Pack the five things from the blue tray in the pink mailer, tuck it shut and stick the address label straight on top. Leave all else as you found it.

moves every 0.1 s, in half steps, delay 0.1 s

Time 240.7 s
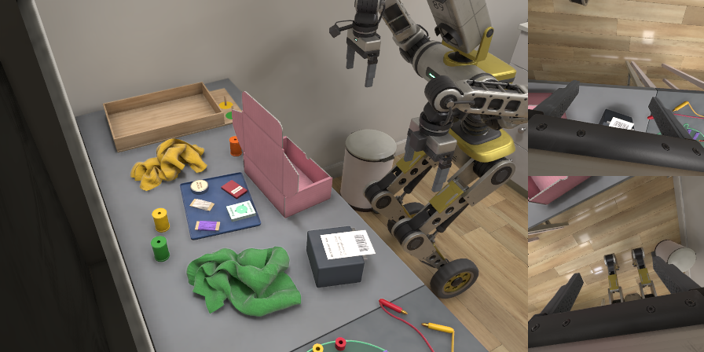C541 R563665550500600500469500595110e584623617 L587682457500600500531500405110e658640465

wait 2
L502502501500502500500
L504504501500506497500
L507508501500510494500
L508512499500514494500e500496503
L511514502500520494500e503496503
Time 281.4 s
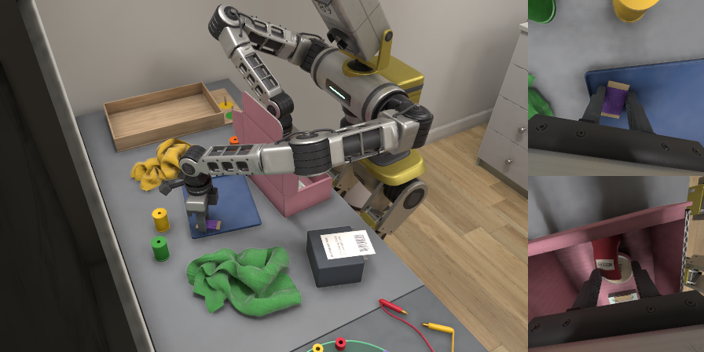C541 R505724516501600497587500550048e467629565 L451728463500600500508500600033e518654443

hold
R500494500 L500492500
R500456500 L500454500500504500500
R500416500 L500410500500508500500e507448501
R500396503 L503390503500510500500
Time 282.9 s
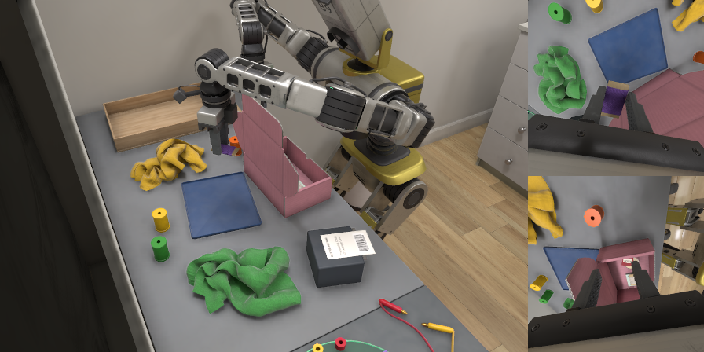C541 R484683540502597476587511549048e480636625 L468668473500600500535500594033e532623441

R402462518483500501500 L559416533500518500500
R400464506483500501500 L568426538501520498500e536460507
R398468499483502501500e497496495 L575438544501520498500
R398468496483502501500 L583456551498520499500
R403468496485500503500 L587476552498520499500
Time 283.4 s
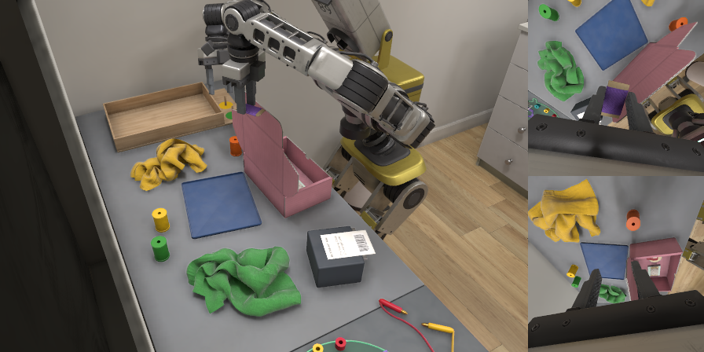C541 R458673545502592460587519546048e482643631 L485647483500600500552500585033e541612442

R439482497490500502500 L589504550501520498500
L584532549501520498500
L570562542501522498500e514504481
L552586532501522498500
L531602519501520498500
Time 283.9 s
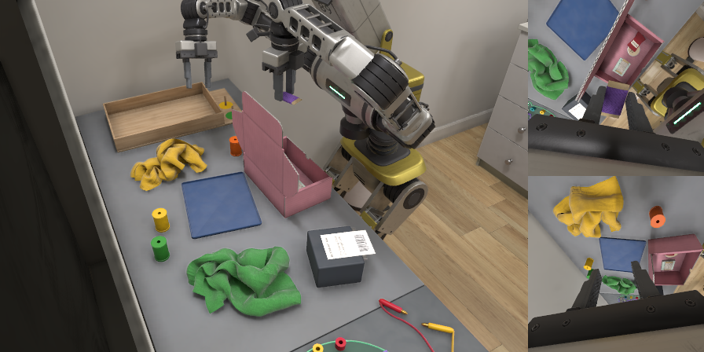C541 R445668544501588453587523544048e480642629 L508651496500600499568501573033e548609438

L518608510501518498500
L510608506500518500500
L506608505500518500500e472534489
L506610505500518500500e470534495
L506610502502516501500e467538498
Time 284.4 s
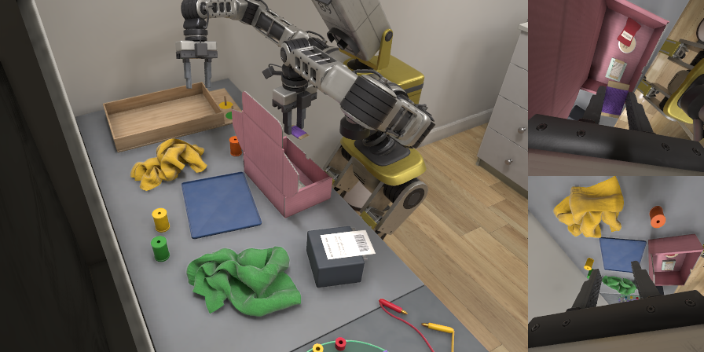C541 R445668544501588453587523544048e480642629 L513680499500600499580500560033e542618434

L506608502502514501500e463542500
L503600503500512500500e462540504
L502562501
L502520501
hold
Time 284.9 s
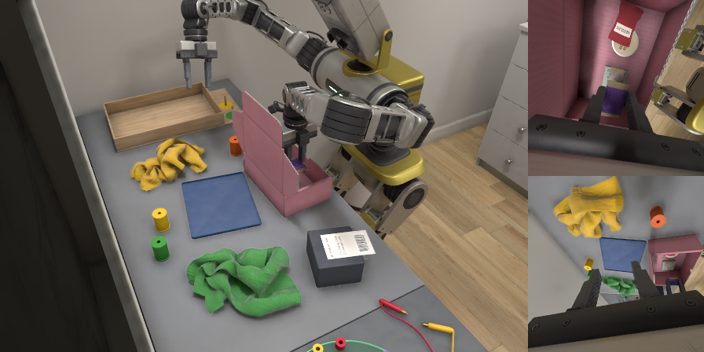C541 R445669544501588453587523544048e480642629 L514706500500600500587500550033e533628435

hold
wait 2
L498498499
hold
L498500499
hold
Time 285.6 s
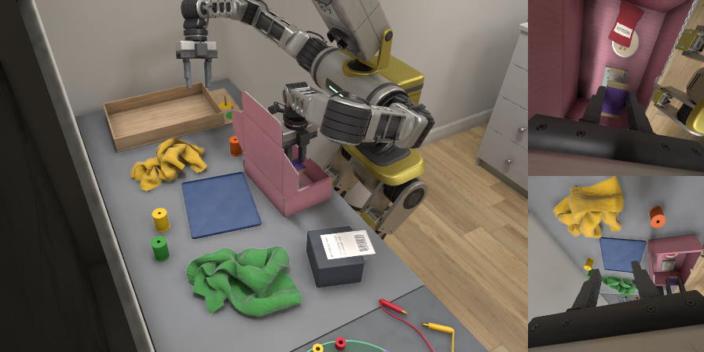C541 R445668544501588453587523544048e480642629 L514706500500600500586500550033e533627435

hold
L498546499
L496588499
L497584500
L500556500
L500528500
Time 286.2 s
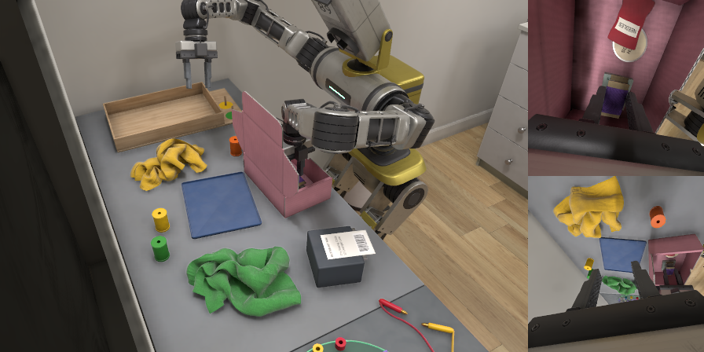C541 R445669544501588453587523544048e480642629 L513719500500600499586500550033e528634436

hold
hold
hold
L500500500500500500514
hold
hold
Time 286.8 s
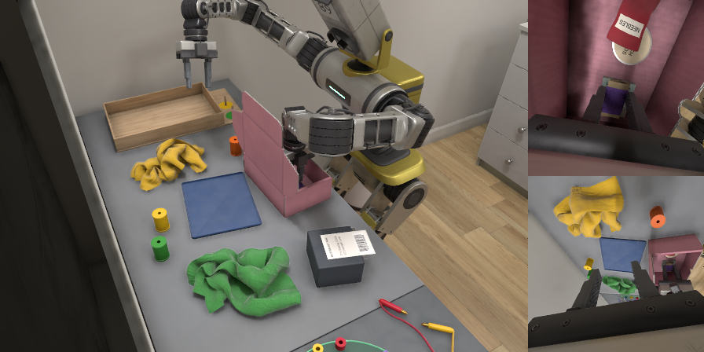C541 R445668544501588453587523544048e480642629 L513723500500600500586500550044e527636436

hold
L500474500
L500430500e526462491
L501400496e542444489
L504394493
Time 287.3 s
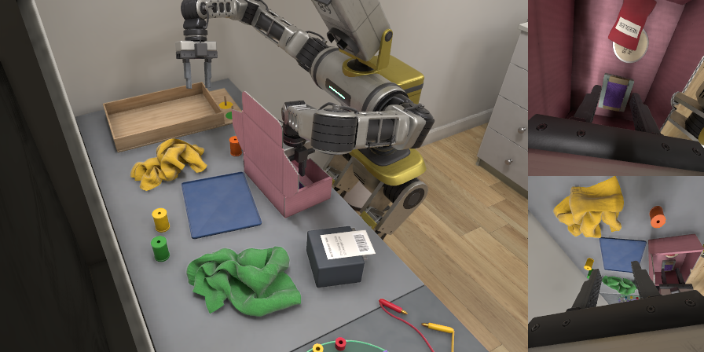C541 R445669544501588453587523544048e480642629 L513716500500600500586500550047e530633435

L510402477
L519416450
L528426429
L533434420
L532438417
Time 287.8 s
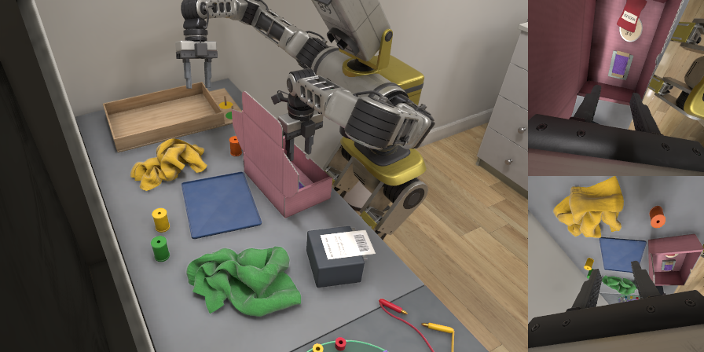C541 R445668544501588453587523544048e480642629 L517691490500600500586500550047e547624425

L534440415e599512453
L534440415e595516463
L534438415e587522470
L531438416e578524477
L531440416e570524484
